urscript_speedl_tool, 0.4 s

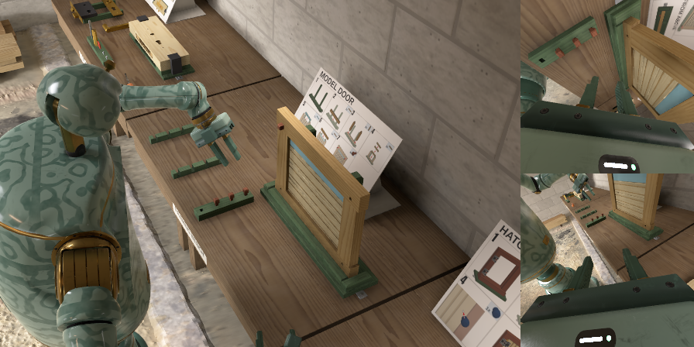R 34 1079 756, -6 34 94, 100 1 6, 54. L -80 1137 1389, 52 80 -30, 83 -56 -5, 32. Base. Camera 1323, 0 65 76, 100 0 0

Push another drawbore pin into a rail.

speedl(in_tool([0.000, 0.000, 0.000, 0.00, 0.00, 0.00]), a=5) # right
rq_move(130) # right
speedl(in_tool([0.016, -0.106, 0.043, 0.16, -0.54, -1.04]), a=5) # left
rq_move(181) # left
set_base([0.000, 0.000, 0.000])
